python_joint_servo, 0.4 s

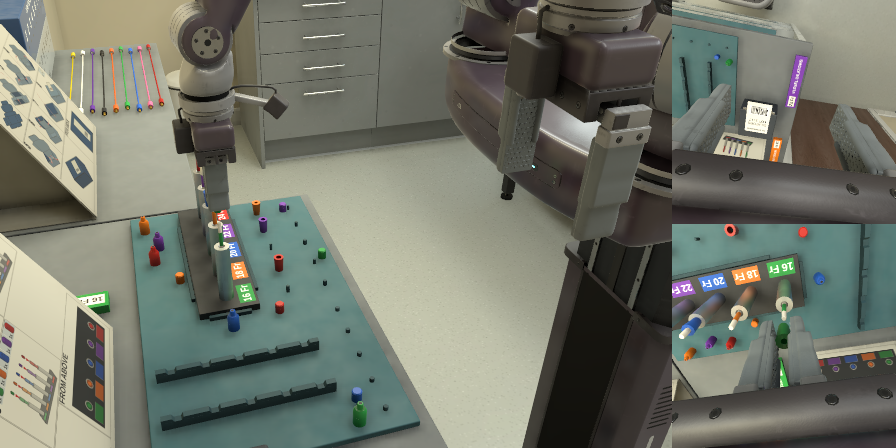R joints -6 30 38 79 0 34 7, 475 -147 195, 0 0 -100, 1 100 0, 14. L joints 22 -5 -4 139 0 50 -22, 269 275 406, 0 1 -100, 0 100 1, 94. Torso joints 914. Base. Camera 556 636 644, -26 -80 -54, -95 30 1
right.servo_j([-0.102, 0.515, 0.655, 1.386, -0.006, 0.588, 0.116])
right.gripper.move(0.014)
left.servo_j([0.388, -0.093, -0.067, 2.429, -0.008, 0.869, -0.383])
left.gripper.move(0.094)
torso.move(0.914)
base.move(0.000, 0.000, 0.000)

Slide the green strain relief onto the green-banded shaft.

right.servo_j([-0.104, 0.543, 0.665, 1.375, -0.006, 0.562, 0.119])
right.gripper.move(0.000)
left.servo_j([0.387, -0.091, -0.066, 2.428, -0.008, 0.869, -0.382])
